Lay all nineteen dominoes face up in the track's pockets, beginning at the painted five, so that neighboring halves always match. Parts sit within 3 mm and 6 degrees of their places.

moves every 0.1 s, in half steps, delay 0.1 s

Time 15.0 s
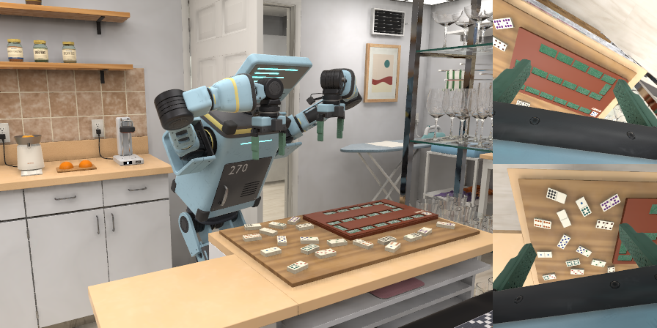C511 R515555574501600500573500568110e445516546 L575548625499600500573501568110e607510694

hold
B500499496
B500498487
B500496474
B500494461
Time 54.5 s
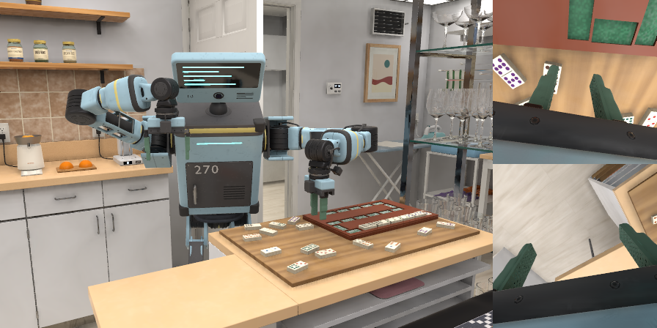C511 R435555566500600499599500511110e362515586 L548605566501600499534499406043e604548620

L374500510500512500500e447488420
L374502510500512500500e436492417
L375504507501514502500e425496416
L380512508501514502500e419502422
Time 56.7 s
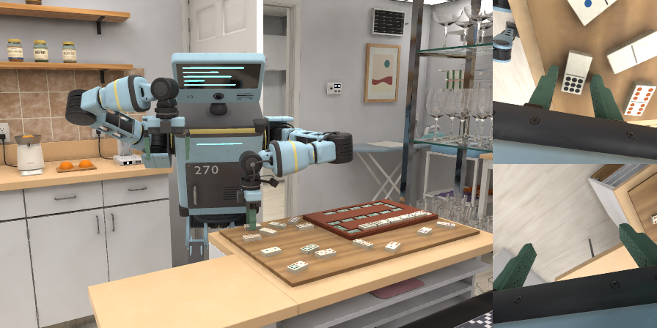C511 R435555566500600499599500511110e362516586 L500615571500600500517500402043e575551589

hold
hold
hold
hold
L502482499
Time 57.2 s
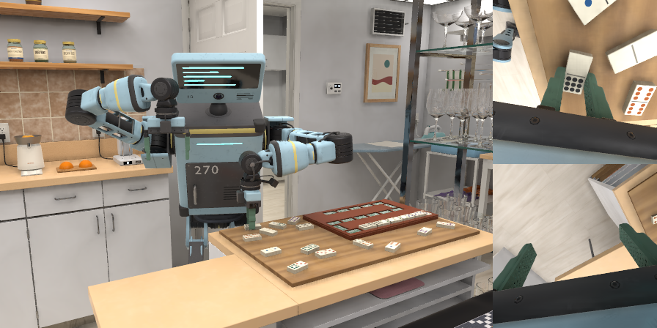C511 R435555566500600499599500511110e362516586 L500615571500600500517500402026e575551589

L503466501
L509462500498490501500
L520468495500476500500
L539474492500452500500e531480522
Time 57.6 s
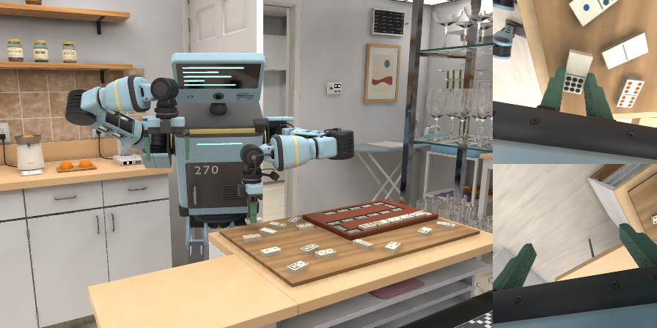C511 R435555566500600499599500511110e362516586 L502607570500600500526500403026e577547591

L553482488500432500500
L562490488500422500500
L566494486500418500500
L567496485500416500500
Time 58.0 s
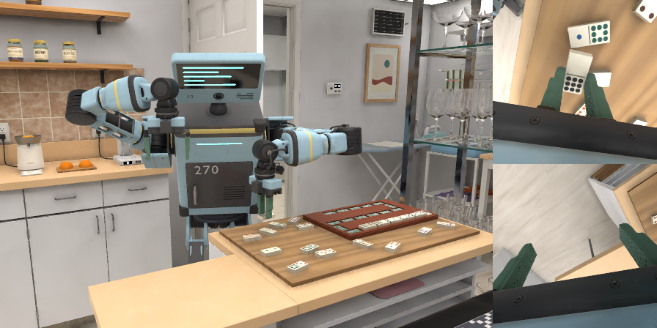C511 R435555566500600499599500511110e362516586 L517604567500600500579500438026e586546598

L567498485500416500500e541494539
L566500487499418498500
L566498486499418498500
L566500486498416501500
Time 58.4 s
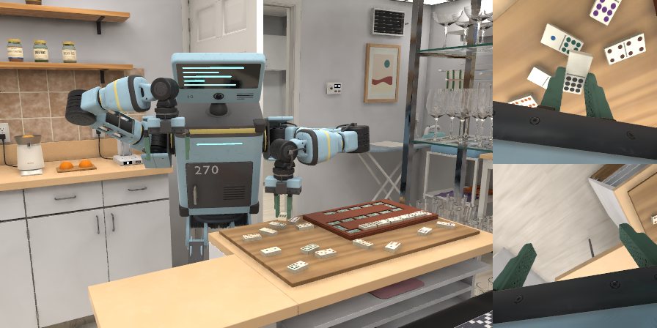C511 R435555566500600499599500511110e362516586 L530604564500600500599500488026e595545606

L567500485498416501500
L568500486500416500500e528498537
L566500486500418500500e523496533
L566500486500418500500e520498530
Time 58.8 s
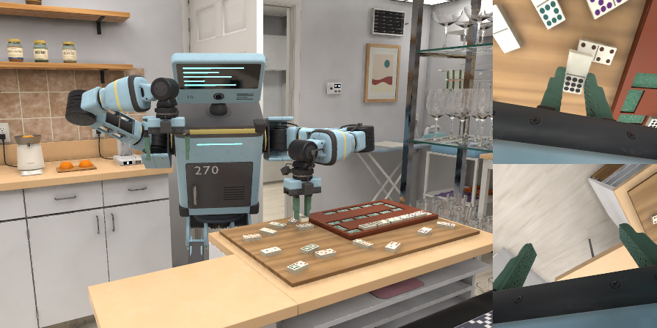C511 R435555566500600499599500511110e362516586 L544604561500600500587501549026e601546614

L567500485500416500500
L566500486500416500500
L566502487500416500500
L566502486499418498500
